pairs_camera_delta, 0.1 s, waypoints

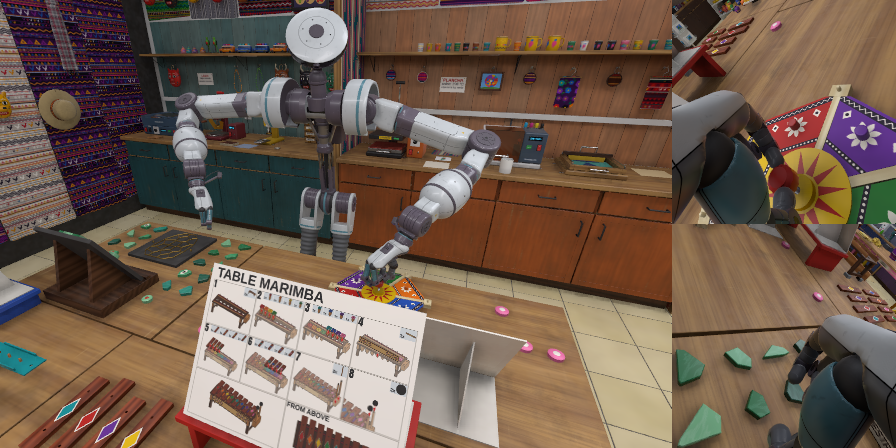R -541 10 1430, -1 91 42, 37 40 -84, 31, tips 24 22 136, 24 94 137, 9 54 93. L 149 208 1157, 1 90 43, 87 -21 44, 13, tips 24 -34 133, 26 -80 136, 8 -56 79. Base. Camera 1536, 1 -90 -43

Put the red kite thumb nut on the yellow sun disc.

R: position x=+1 y=+0 z=+0 grip=-1 thumb thumb_x=+0 thumb_y=+0 thumb_z=+0 index index_x=+0 index_y=-1 index_z=-1 middle middle_x=+0 middle_y=+0 middle_z=-1 | L: position x=+1 y=+8 z=+7 grip=-13 thumb thumb_x=+1 thumb_y=-15 thumb_z=-7 index index_x=+3 index_y=+16 index_z=-8 middle middle_x=+0 middle_y=+0 middle_z=+0 | base forward=+0 left=+0 turn_left=+0.0
